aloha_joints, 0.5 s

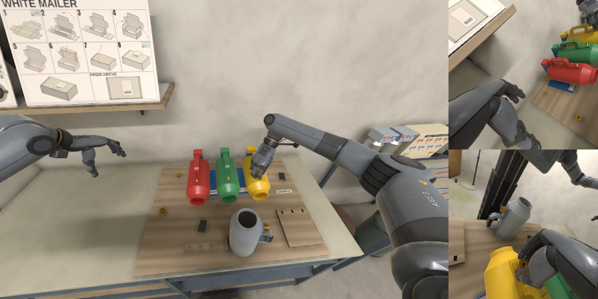R joints 61 53 -60 77 116 -91 -98, 557 -207 193, 0 0 -100, -65 76 0, 18, tips 17 30 123, 25 64 124, 6 66 124, -13 40 66. L joints 5 86 1 118 86 -60 5, 539 363 338, 0 1 -100, -91 42 0, 87, tips 17 5 123, 28 -98 125, 6 -99 125, -17 -99 121. Torso joints 781. Base. Head -5 41. Camera 134 -8 724, 75 -6 -66, -9 -100 0
[0.094, 1.504, 0.009, 2.059, 1.498, -1.043, 0.090, 0.91, 0.017, 0.005, 0.123, 0.028, -0.098, 0.125, 0.006, -0.099, 0.125, -0.017, -0.099, 0.121, 1.062, 0.929, -1.046, 1.337, 2.017, -1.587, -1.709, 0.19, 0.017, 0.030, 0.123, 0.025, 0.064, 0.124, 0.006, 0.066, 0.124, -0.013, 0.040, 0.066, 0.781, 0.000, 0.000, 0.000, -0.086, 0.721]

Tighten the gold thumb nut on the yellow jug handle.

[0.091, 1.504, 0.011, 2.058, 1.499, -1.043, 0.089, 0.91, 0.017, 0.006, 0.124, 0.028, -0.099, 0.125, 0.006, -0.098, 0.125, -0.017, -0.099, 0.121, 1.062, 0.930, -1.046, 1.341, 2.017, -1.586, -1.705, 0.00, 0.021, 0.066, 0.107, 0.024, 0.048, 0.119, 0.006, 0.046, 0.115, -0.013, 0.040, 0.061, 0.781, 0.000, 0.000, 0.000, -0.085, 0.721]
